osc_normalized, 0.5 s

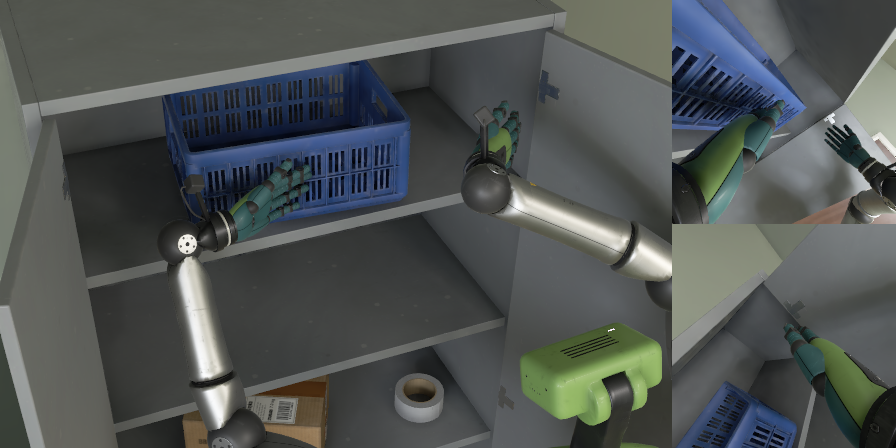R 523 108 543, 89 41 -20, 41 -91 -4, 30, tips 55 104 74, 27 143 96, 4 153 102, -18 145 97, -40 123 85. L 464 366 456, -21 -98 0, -98 21 0, 28, tips 56 -104 75, 26 -140 101, 4 -154 102, -18 -145 97, -40 -123 85. Camera -862 481 1357, 81 -10 -58, -12 -99 0

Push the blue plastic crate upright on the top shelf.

[0.000, 0.000, 0.000, 0.000, 0.000, 0.000, 0.38, 0.000, 0.000, 0.000, 0.000, 0.000, 0.000, 0.000, 0.000, 0.000, 0.000, 0.000, 0.000, 0.000, 0.000, 0.000, -0.287, 0.012, -0.001, 0.000, 0.000, 0.000, 0.39, 0.000, 0.000, 0.000, 0.000, 0.000, 0.000, 0.000, 0.009, 0.014, 0.000, 0.000, 0.000, 0.000, 0.000, 0.000]
